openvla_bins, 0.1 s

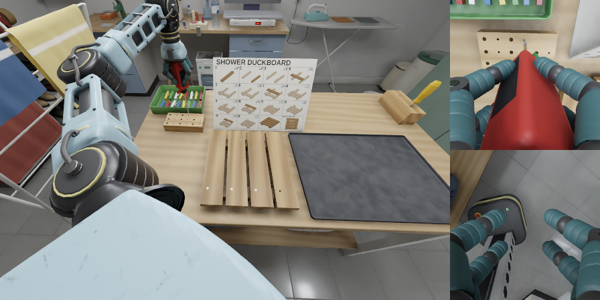R 462 295 279, 0 62 78, 56 65 -51, 36, tips 19 -26 131, 19 26 131, -19 26 131, -19 -26 131. L -176 -279 646, 2 63 78, 100 2 -3, 15, tips 22 15 129, 19 -16 130, -19 -15 129, -19 18 130. Base. Head 44 52. Camera 554, 0 -62 -78

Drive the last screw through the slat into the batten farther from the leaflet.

128 128 128 128 128 128 82 128 128 128 128 128 128 128 128 128 128 128 128 128 125 125 128 128 128 1 128 128 128 128 128 128 128 128 128 128 128 128 128 128 128 128 128
